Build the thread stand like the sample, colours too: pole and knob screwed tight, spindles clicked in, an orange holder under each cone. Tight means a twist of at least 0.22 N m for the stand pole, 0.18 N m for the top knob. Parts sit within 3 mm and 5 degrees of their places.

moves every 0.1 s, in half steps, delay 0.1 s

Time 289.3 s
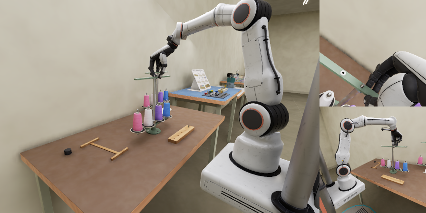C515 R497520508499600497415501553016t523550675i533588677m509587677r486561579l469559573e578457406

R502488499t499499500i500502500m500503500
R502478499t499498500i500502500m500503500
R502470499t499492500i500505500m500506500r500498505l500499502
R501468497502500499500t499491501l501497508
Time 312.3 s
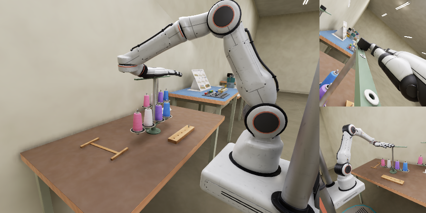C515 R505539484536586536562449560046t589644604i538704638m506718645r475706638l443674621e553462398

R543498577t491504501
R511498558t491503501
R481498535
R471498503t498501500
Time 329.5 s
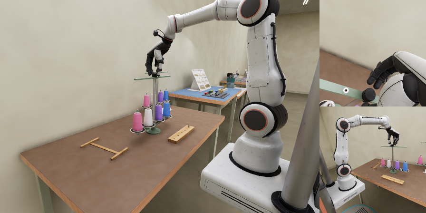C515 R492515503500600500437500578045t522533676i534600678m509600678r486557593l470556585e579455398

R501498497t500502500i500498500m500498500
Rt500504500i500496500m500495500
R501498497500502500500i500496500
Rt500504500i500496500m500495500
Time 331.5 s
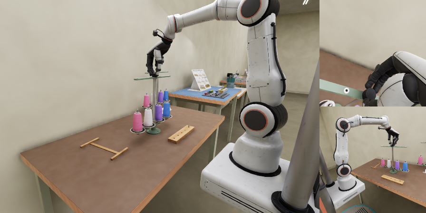C515 R492515503500600499438501578021t522543676i534586678m509587678r486557584l470558576e579455398

R500498500500518500500r500501497l500501497
R502498499500524500500t503529490i497487495m499486494
R502498499500524500500t505533489i497486495m499484493r499502498l500501498
R502498499502522499500t506531489
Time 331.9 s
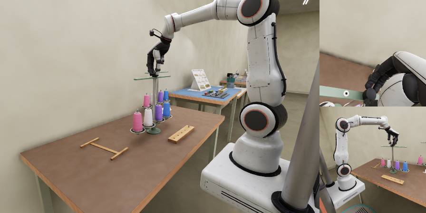C515 R492515503500600499451501587021t519544676i534585677m509587678r486559581l469559573e578455397

R503498501502522499500t506527491i498490496m499486494r499502498
R503498501500522500500t507531490i497488496m498484493r500502499
R503498501500522500500t508534488i497486495m498482492
R503498501500518500500t509538485i497484494m499481491
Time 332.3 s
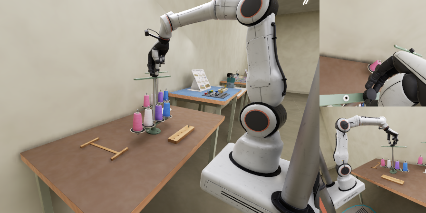C515 R492515503500600499466501594021t518544676i534585677m509587678r486561580l469559572e577455397

R504498499500512500500t510538485
R504498499500508500500m499480491
R503498501502508499500
R503498501502508499500
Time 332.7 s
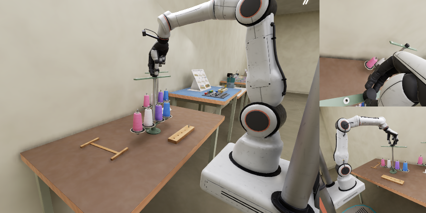C515 R492515503500600500472500596020t518544676i534584677m510587678r486561580l469559572e577455397

R503498501500510500500
R503498501500510500500t512537486
R503498501500496500500
hold
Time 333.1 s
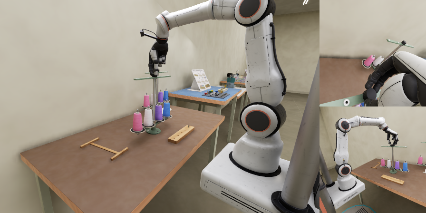C515 R492515503501600500476500597020t518544676i534584677m509587678r486561580l469559572e576455397

hold
hold
hold
R504498499500510500500
R506498501500518500500t512538485m498480490
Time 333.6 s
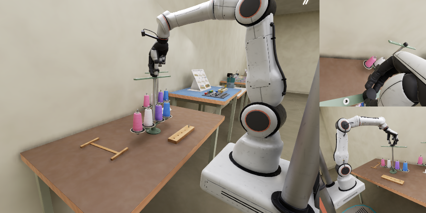C515 R492515503501600500474500597020t519544676i534585677m509587678r486561580l469559572e576455397

hold
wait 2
Rt507520494i498492497m500490496
R506496501t500499500i500499500m501500500
Ri500501500m500501500
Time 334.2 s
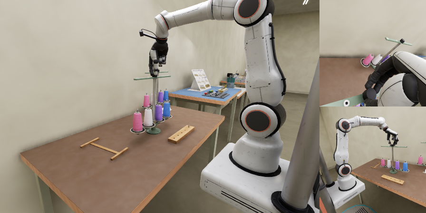C515 R492515503501600500480501598021t519544676i534585677m508587678r486561580l469559572e575455397

R504494499t500499500i500501500m500501500
R504486499t500499500i500502500m499502500
R502476499t500498500i500502500m500503500
R502470499500502500500t501493500i499510500m500508500r500497504l501498504
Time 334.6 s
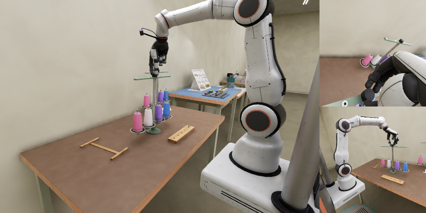C515 R492512503501600500481500598027t518541676i535588678m508590678r486561580l469559572e575455397

R502466496t502488500i499514500m501513500r500495505l500498504
R513456486t502486500i499517500m501516500r500498508l501498508
R526446475t502485500i500517500m500517500r500499505l501498506
R541440457501496502500t501484500i500517500m500517500r500499504l500500504
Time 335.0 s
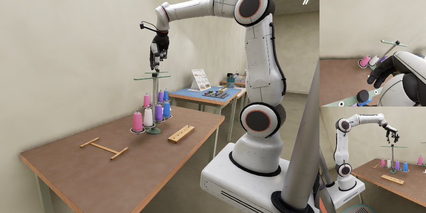C515 R494505501501600500482500598057t520527676i534605678m509606678r486557587l469556579e576455397

R552444442500490500500t500485500i500515500m500515500r500500503l500500503
R560458432499482498500t500490500r500500503
R558476429499476498500r500500503l501500502
R555496428499474498500r500500503l501499502
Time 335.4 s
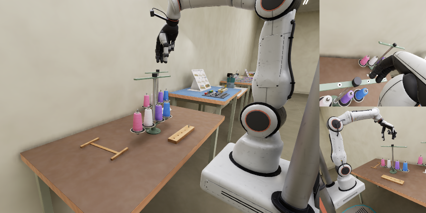C515 R507494487500600501470499595092t521510676i534623678m509623678r486556592l470556583e590453382

R549514434499476498500
R535528456497486499500
R519530475497494499500
R508520490
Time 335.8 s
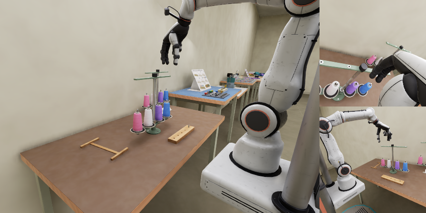C515 R514498476500600501459499591093t521509676i534623678m509623678r486557594l470555585e599453372

hold
hold
hold
hold
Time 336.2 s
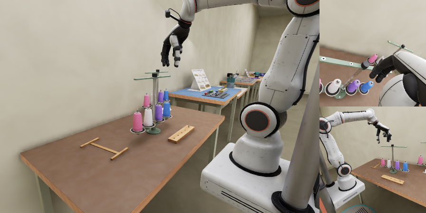C515 R515500476501600500458500591092t521509676i534623678m509623678r486557594l470555585e600454371

R500500500
R498500501
hold
hold
hold
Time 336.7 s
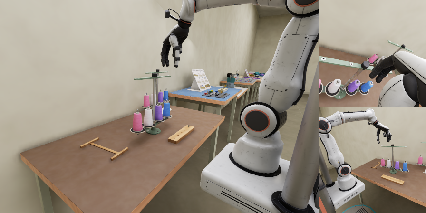C515 R514500476501600500458500591092t521509676i534623678m509623678r486557594l470555585e599454371

hold
hold
hold
hold
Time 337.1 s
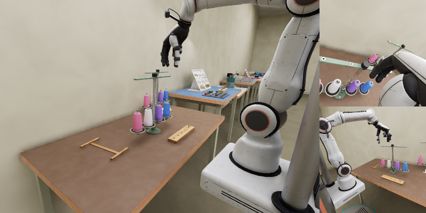C515 R514500476501600500458500591092t521509676i534623678m509623678r486557594l470555585e599454371

hold
hold
hold
hold
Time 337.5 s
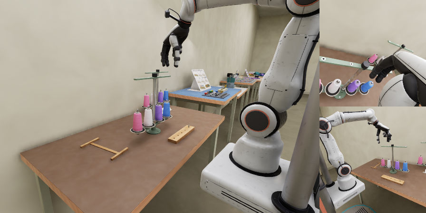C515 R514500476501600500458500591092t521509676i534623678m509623678r486557594l470555585e599454371

done
